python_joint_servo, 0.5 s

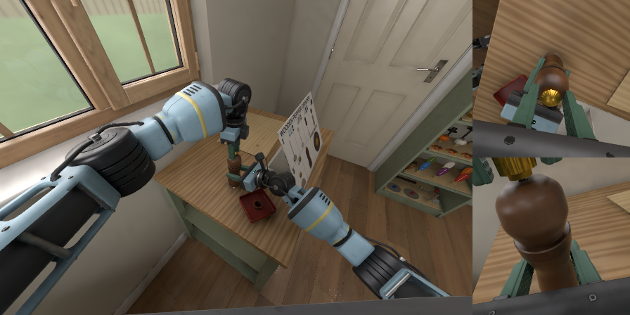R joints 55 20 -42 88 -121 32 -25, 608 -10 80, 57 75 -33, 79 -61 0, 46. L joints 110 -4 -78 46 -102 97 115, 605 -14 188, -1 1 -100, 91 -41 -1, 33. Torso joints 432. Base. Camera 182 -3 566, 72 -3 -69, -4 -100 0
right.servo_j([0.958, 0.348, -0.739, 1.544, -2.111, 0.553, -0.442])
right.gripper.move(0.046)
left.servo_j([1.915, -0.077, -1.357, 0.805, -1.776, 1.689, 2.010])
left.gripper.move(0.033)
torso.move(0.432)
base.move(0.000, 0.000, 0.000)

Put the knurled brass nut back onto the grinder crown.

right.servo_j([0.959, 0.348, -0.739, 1.543, -2.112, 0.555, -0.441])
right.gripper.move(0.036)
left.servo_j([1.901, -0.078, -1.325, 0.812, -1.810, 1.700, 2.909])
